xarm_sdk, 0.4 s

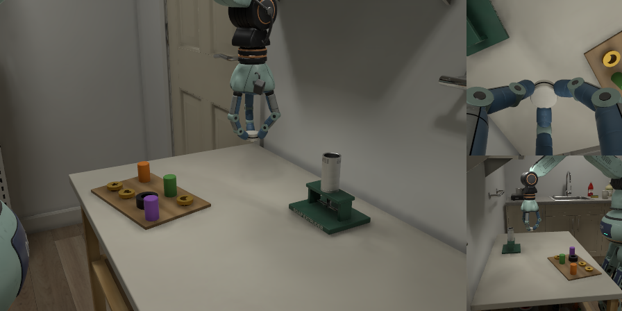R 595 127 172, 0 1 -100, -58 81 0, 25, tips 0 -21 146, 17 10 146, -18 10 145. Base. Camera 63 -688 454, 48 81 -33, 86 -51 -1
arm.set_servo_cartesian([594.8, 127.1, 171.9, 179.9, 0.3, -144.4])
arm.set_gripper_position(149)
arm.move_thumb(0.0, -20.6, 145.6)
arm.move_index(17.5, 10.2, 145.7)
arm.move_middle(-17.9, 10.1, 145.4)
base.move(0.0, 0.0, 0.0)

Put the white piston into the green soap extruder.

arm.set_servo_cartesian([663.4, 37.6, 179.2, 180.2, 0.0, -146.2])
arm.set_gripper_position(61)
arm.move_thumb(0.0, -9.8, 140.7)
arm.move_index(3.5, 1.2, 137.8)
arm.move_middle(-4.2, 3.0, 138.5)
